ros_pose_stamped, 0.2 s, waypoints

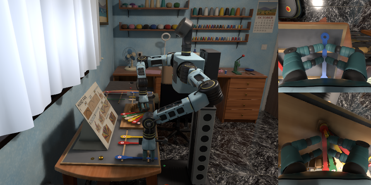R 328 43 50, -5 13 -99, -32 94 14, 13, tips 19 -15 109, 19 15 109, -19 15 109, -19 -15 109. L 298 523 11, 0 0 -100, 0 100 0, 1, tips 19 9 108, 19 -9 108, -19 -9 108, -19 9 108. Base. Camera 320 1376 662, 3 -95 -32, -100 -3 1
right_pose: {position: {x: 0.3284, y: 0.0431, z: 0.0505}, orientation: {x: 0.164, y: -0.984, z: -0.069, w: 0.012}}
right_gripper: {position: 0.0131}
right_thumb: {thumb_x: 0.0186, thumb_y: -0.0147, thumb_z: 0.1090}
right_index: {index_x: 0.0186, index_y: 0.0146, index_z: 0.1088}
right_middle: {middle_x: -0.0186, middle_y: 0.0147, middle_z: 0.1088}
right_ring: {ring_x: -0.0186, ring_y: -0.0147, ring_z: 0.1090}
left_pose: {position: {x: 0.2977, y: 0.5234, z: 0.0110}, orientation: {x: -0.001, y: -1.000, z: 0.000, w: 0.000}}
left_gripper: {position: 0.0012}
left_thumb: {thumb_x: 0.0186, thumb_y: 0.0088, thumb_z: 0.1076}
left_index: {index_x: 0.0186, index_y: -0.0086, index_z: 0.1076}
left_middle: {middle_x: -0.0186, middle_y: -0.0093, middle_z: 0.1077}
left_ring: {ring_x: -0.0186, ring_y: 0.0091, ring_z: 0.1077}
base: {forward: 0.0000, left: 0.0000, turn_left: 0.000}

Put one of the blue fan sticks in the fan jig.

right_pose: {position: {x: 0.3285, y: 0.0426, z: 0.0565}, orientation: {x: 0.164, y: -0.984, z: -0.069, w: 0.012}}
right_thumb: {thumb_x: 0.0186, thumb_y: -0.0146, thumb_z: 0.1091}
right_index: {index_x: 0.0186, index_y: 0.0149, index_z: 0.1090}
right_middle: {middle_x: -0.0186, middle_y: 0.0146, middle_z: 0.1089}
right_ring: {ring_x: -0.0186, ring_y: -0.0148, ring_z: 0.1091}
left_pose: {position: {x: 0.2980, y: 0.5219, z: 0.0156}, orientation: {x: -0.001, y: -1.000, z: 0.000, w: 0.001}}
left_gripper: {position: 0.0000}
left_thumb: {thumb_x: 0.0186, thumb_y: 0.0072, thumb_z: 0.1071}
left_index: {index_x: 0.0186, index_y: -0.0045, index_z: 0.1052}
left_middle: {middle_x: -0.0186, middle_y: -0.0060, middle_z: 0.1054}
left_ring: {ring_x: -0.0186, ring_y: 0.0044, ring_z: 0.1052}
base: {forward: 0.0000, left: -0.0001, turn_left: 0.000}
